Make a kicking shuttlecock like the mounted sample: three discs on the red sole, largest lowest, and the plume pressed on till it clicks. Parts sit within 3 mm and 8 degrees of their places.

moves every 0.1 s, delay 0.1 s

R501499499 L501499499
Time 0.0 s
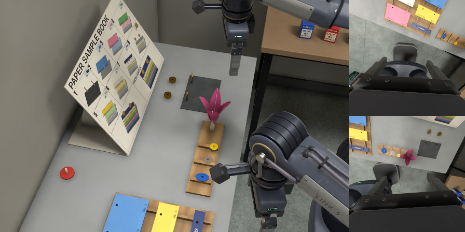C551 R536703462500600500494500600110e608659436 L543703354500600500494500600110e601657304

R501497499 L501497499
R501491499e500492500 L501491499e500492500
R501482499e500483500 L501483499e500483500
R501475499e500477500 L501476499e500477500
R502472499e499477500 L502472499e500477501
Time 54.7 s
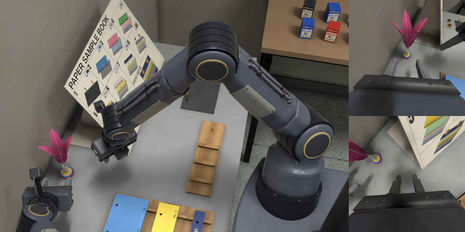C551 R458767428481595523579500562032e520651410 L425764406496558582600500505050e473707299

hold
hold
hold
hold
hold
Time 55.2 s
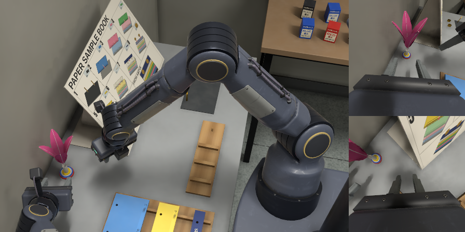C551 R458767428481595523579500562032e520651410 L425764406496558582600500505050e473707299

done
